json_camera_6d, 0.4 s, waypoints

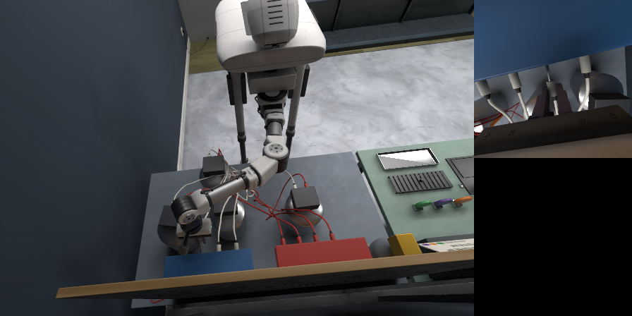R -132 302 813, 10 67 73, -99 11 3, 15. Base. Camera 1910, -9 -53 -84
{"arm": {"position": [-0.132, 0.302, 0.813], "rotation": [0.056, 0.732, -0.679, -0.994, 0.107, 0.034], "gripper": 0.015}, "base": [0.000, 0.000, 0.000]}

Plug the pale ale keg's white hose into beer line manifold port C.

{"arm": {"position": [-0.131, 0.307, 0.811], "rotation": [0.052, 0.728, -0.684, -0.994, 0.102, 0.033], "gripper": 0.000}, "base": [0.000, 0.000, 0.000]}
